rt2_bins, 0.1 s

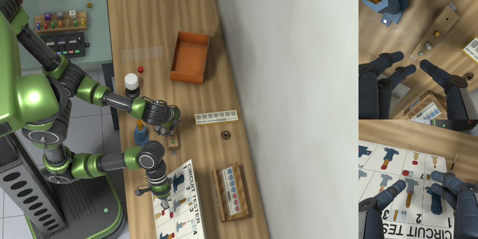R 321 -432 1097, 0 0 -100, 5 100 0, 42, tips 0 -30 145, 12 29 147, -12 29 146. L 494 -169 992, 0 0 -100, 98 19 0, 15, tips 0 11 145, 12 -32 147, -12 -10 147. Camera 96 -885 2705, 24 38 -89, 89 -46 4

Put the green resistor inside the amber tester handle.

0 128 128 128 128 128 128 171 128 128 128 128 128 128 128 128 128 129 127 121 128 128 127 215 128 128 128 128 128 128 128 128 128
